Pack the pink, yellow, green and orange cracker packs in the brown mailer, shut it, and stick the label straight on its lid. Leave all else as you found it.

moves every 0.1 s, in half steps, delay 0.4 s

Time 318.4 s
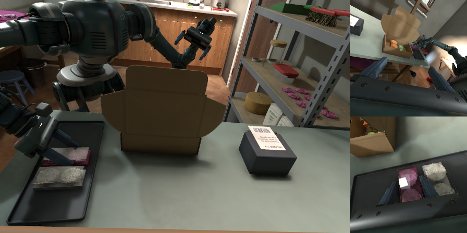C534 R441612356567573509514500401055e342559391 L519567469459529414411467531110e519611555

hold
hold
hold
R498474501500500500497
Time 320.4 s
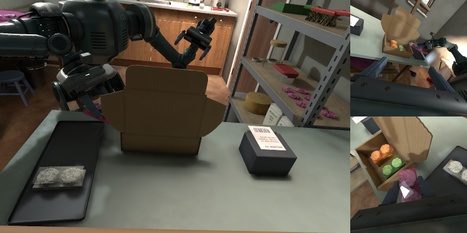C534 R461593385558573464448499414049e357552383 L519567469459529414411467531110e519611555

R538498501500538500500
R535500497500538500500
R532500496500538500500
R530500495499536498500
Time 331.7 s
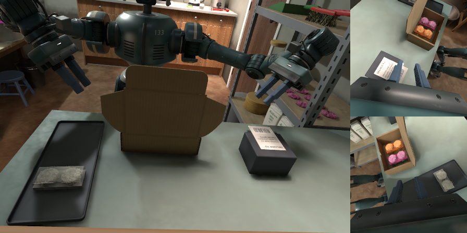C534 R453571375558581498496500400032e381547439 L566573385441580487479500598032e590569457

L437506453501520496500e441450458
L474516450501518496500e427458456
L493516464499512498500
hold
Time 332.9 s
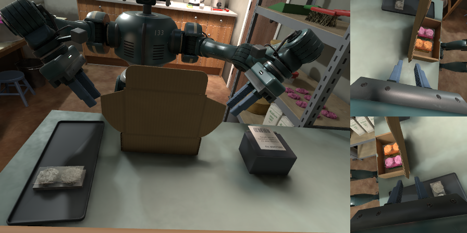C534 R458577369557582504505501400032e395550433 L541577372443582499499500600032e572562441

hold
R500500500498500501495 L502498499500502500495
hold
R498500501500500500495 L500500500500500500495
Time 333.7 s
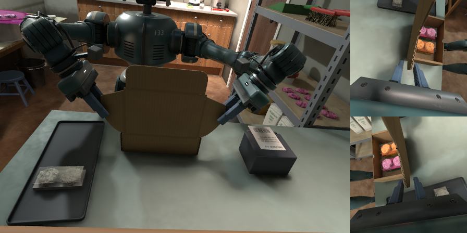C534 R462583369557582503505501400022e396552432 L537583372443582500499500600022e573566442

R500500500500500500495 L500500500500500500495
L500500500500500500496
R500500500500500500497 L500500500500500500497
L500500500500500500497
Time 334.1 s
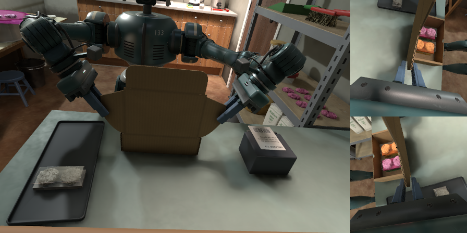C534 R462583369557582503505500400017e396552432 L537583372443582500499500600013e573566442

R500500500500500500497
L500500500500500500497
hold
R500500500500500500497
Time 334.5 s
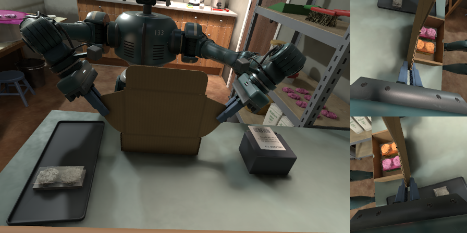C534 R462583369557582503505500400008e396552432 L537583372443582500499500600003e573566442

L500500500500500500504
hold
R500500500500500500504
hold
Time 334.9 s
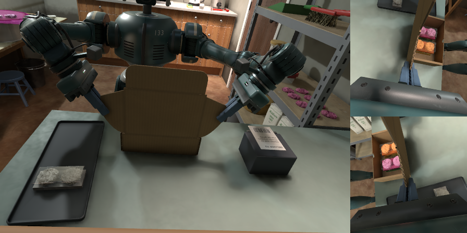C534 R462583369557582503505500400002e396552432 L537583372443582500499500600002e573566442

hold
hold
R501500502500506500500 L501500502500494500500
R502500506500514500500 L500500506500486500500
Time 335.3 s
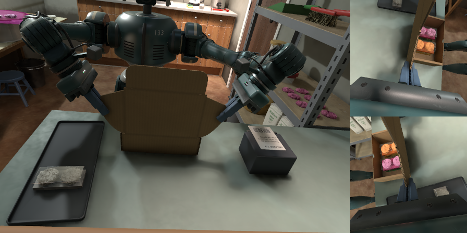C534 R462583369557582503505500400002e395552432 L537583372443582500499499600002e573566442

R501500510498520501500 L499500511498478501500
R500500515497526499500 L497500511498474501500
R501502516497532499500e456482520 L498500513498468501500
R503502516497536499500 L497502516498464501500
R505502517497538499500 L495502518498462501500
R505502517497538499500 L495502516498462501500
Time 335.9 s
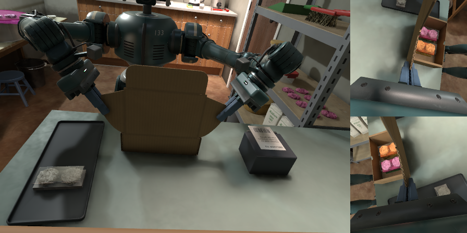C534 R462583371557582496494499400002e389551434 L537583374443582493488500599002e579569446

R505502517497538499500 L493502517499462503500
R507502517497538499500 L491502518499462503500
R507502517496538499500 L488502516497462503500
R509502514496538499500 L488502516497462503500
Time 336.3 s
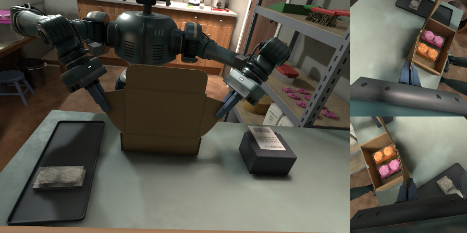C534 R463583375554581478465498406002e381547439 L536584377448581475460502592002e587572454

R511502513496538499500 L488502516497464503500
R511502513497538497500e516456512 L488500514497464503500
R512500513495538497500 L487502512497464503500
R512500513495538497500 L485502511497462503500
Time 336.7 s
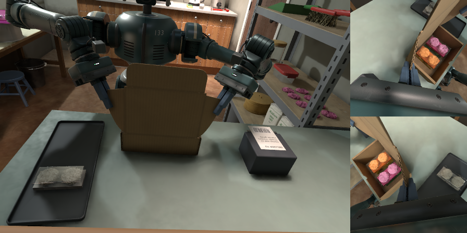C534 R464583378548580464444496417002e378541443 L535584381455580461439504579002e593573461

R514500510495538497500 L485502511497462503500
R516500510495538497500 L485502511497464503500
R516500510495536497500 L485504511497464505500
R516502510493536498500 L482504510495464506500
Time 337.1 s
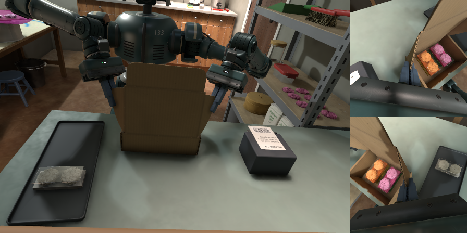C534 R467584381538578450424496435002e382532445 L532584384466578448420505560002e595573464

R517500507492538496500e552472498 L482504508495464506500
R518500505492538496500e556474499 L481504506495464506500e482494476
R518498505492536496500 L481502506495464506500
R518500505491536497500 L481504506494464506500
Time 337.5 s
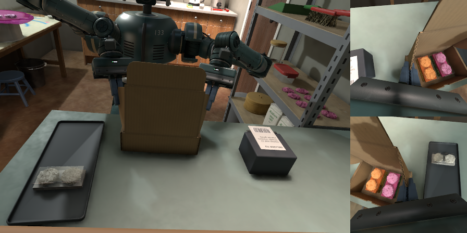C534 R469585383525576440409497458002e390526445 L529585386480576438407504535002e594573462

R518502505488534495500 L482508508491468505500
R517506507482532495500 L482512510485470505500
R514508510475524495500 L485514511478476505500
R512512513472516496500 L487518512474484504500
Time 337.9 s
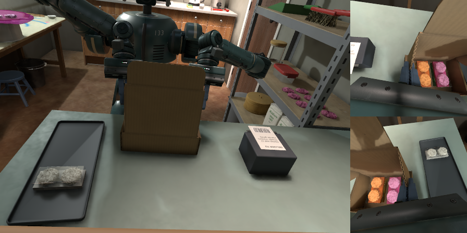C534 R472585385510573432401499484002e401522445 L526585387495572431400502509002e590572457

R506516513468504498500e540496500 L493522513471496501500
R504518513465494501500 L498524513470506497500
R502516514468490504500 L502522512471510495500
R503514510475490506500 L501522510477510495500
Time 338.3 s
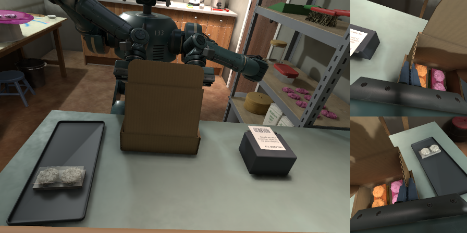C534 R475588387498563423400503505002e411521444 L524587389508562422401497488002e587575454

R502510506481490506500 L502518506484510495500
R503504503487492504515 L499512504490508495500
R505500503492496502500 L499508503494504495500
R504498499496498501500
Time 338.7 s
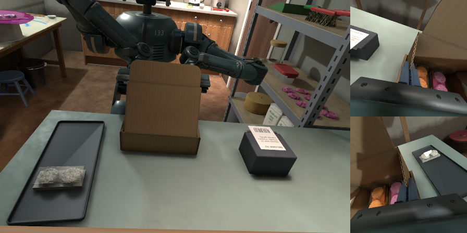C534 R474592390499545411400504503002e416522443 L524591392507544410401496490002e592580461

hold
R501500502
R500502519
R500502540e511490507
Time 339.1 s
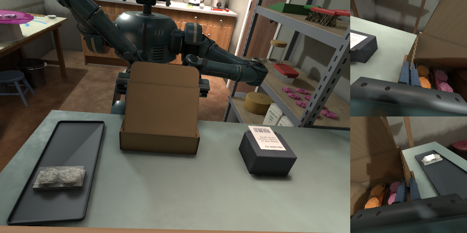C534 R475593391502538407400502499018e417523443 L524593393504537407400497494002e593582463

R499502551e516488510
R494502548
R474496529501492504500 L501504497502500499500
R451488509505484509500
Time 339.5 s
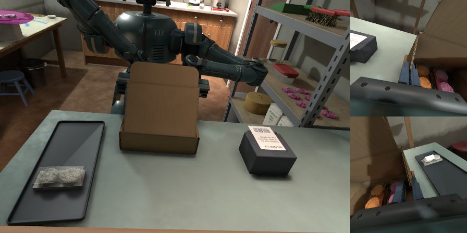C534 R474593393502538407400502499018e418522443 L524593393504537407400498495002e593582463

R437474493508476512500
R441464485509470514500
R460450479509466514500e374484559
R479442473509466514500e384502551
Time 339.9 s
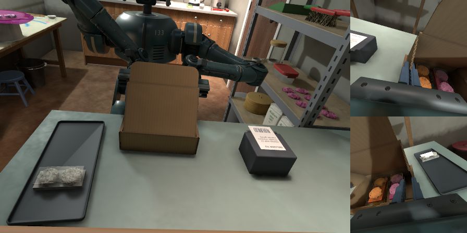C534 R471593401505538408400500495017e412519446 L524593393504537407400498495002e593582463

R492434467509468514500e401514544
R494434466509466514500e420518538
R494434468509466516500e436516535
R492434469509466516500e452516528
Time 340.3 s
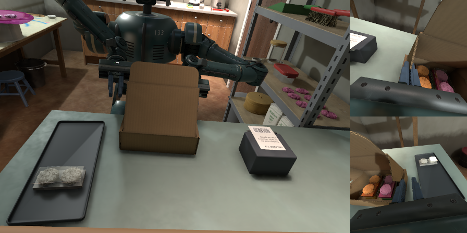C534 R461584398521544413404492473017e387515456 L524593393504537407400498495002e593582463

R492434469509466514500e466512519
R492434469507466515500e481506512
R495436470507466515500e489510499
R497438471509464516540e497518484
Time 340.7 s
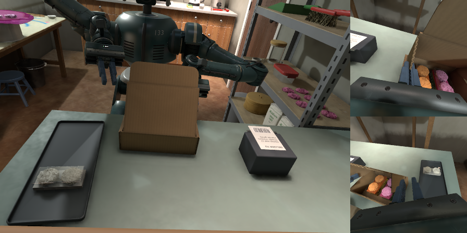C534 R459570391536551422414485451017e373519463 L524593393504537407400498495002e593582463

R505446475509464516540
R517454482509464514540
R536468487507464515536
R550480493507464515500
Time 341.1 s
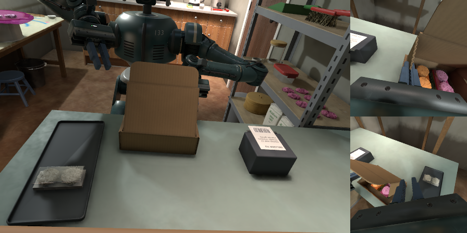C534 R458554384549560437433480429019e370521463 L524593393504537407400498495002e593582463

R566492498507466515500
R576500501507466515500
R582504501507466515500
R580504502509466514500
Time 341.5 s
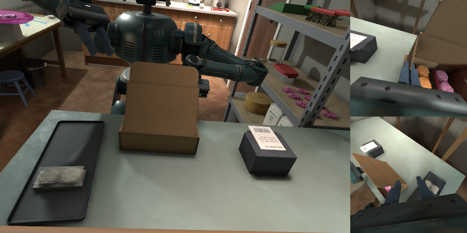C534 R462547381556567451452478415050e377524454 L524593393504537407400498495002e593582463

R580504502507468515500
R578504502507468515500
R568504502506472513500
R552502500505478509500
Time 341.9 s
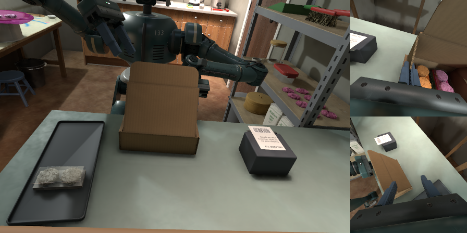C534 R478546382558575469477479405064e394525445 L524593393504537407400498495002e593582463

R530500501501486504500
R511500501501494502500
hold
hold
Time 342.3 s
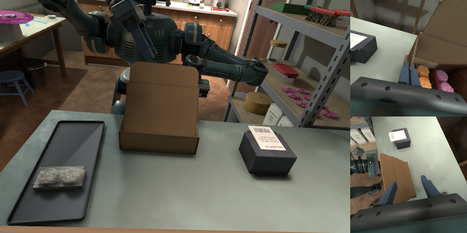C534 R493547382555582486500483401064e414527439 L524593393504537407400498495002e593582463

R498522507500502500500
R495544516498504501500e456500501
R494556521e449502504
R495552525499502498500e455502504
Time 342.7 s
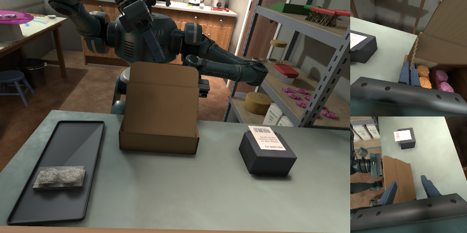C534 R495547383555583489505484401064e416528439 L524593393504537407400498495002e593582463

R498542526e463504503
R498530526
R499526523
R498534521
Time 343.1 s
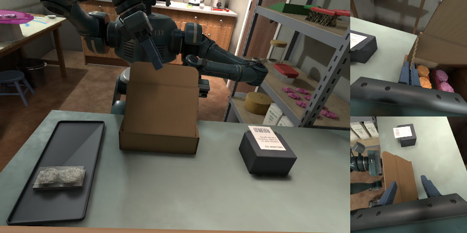C534 R495557387555583487503483402064e408528439 L524593393504537407400498495002e593582463

R499540517
R499546511501500502495
R499550511
R499552509499500503495
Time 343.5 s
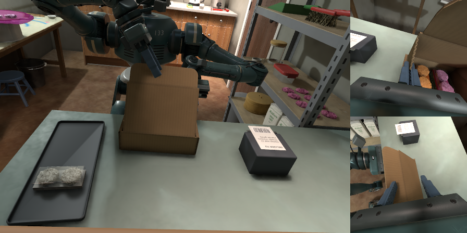C534 R494561391556582486502482402063e402528440 L524593393504537407400498495002e593582463

R499548504
R499544496501498502495
R499538490
R500532487499500503495
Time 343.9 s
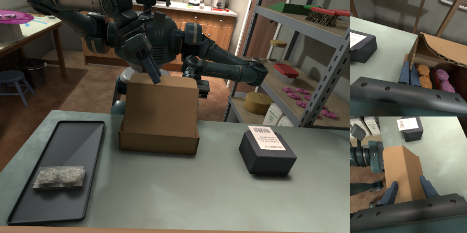C534 R494569394556582487502483401054e399530440 L524593393504537407400498495002e593582463

R500522485
R501524489501500502495
R501522489
R500522494501500502495 L498496501500500500515
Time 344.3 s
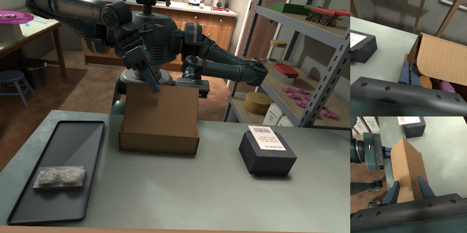C534 R494575393556582487502483401045e399533438 L524593393505538408400498494002e593582463

hold
R499518498503500503496
hold
L499502503
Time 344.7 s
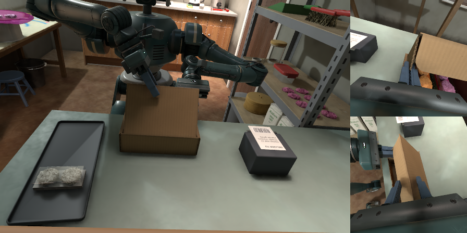C534 R494577391556582485502481402037e399534438 L524593393505538407400498494003e593582463

L499502511509500501500
L499504523517500501500
L500504534527500500500
L500506540532500500500
